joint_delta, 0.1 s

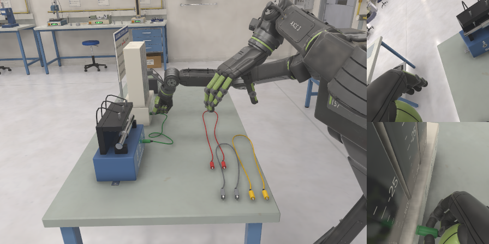R joints 52 54 -37 53 38 -73 115, 577 -617 920, 55 14 -82, -32 -88 -36, 1, tips 14 36 105, 18 58 108, 7 45 63, -10 43 56, -22 42 51. L joints 108 17 -76 108 75 -103 88, 427 -11 1188, 0 0 -100, -100 0 0, 96, tips 15 12 123, 21 -106 124, 4 -106 125, -13 -107 122, -28 -104 102. Torso joints 456. Base. Camera 671 630 1446, -17 -89 -41, -98 20 -3

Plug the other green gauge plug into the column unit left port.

R505494498492499502497503t500497501i500503500m500500499r500500500l500499500 B500500500
